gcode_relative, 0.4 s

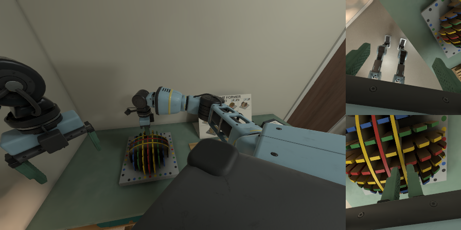R 544 -337 176, 0 -1 -100, 78 -63 1, 13. L 431 -31 358, 0 0 -100, 0 -100 0, 110. Base. Head -49 34. Camera 116 -66 624, 54 -62 -56, -75 -66 0

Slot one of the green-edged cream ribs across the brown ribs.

T1 G91 G1 X-34.1 Y-27.1 Z22.6 A0.3 B0.3 C-1.2 S16.5
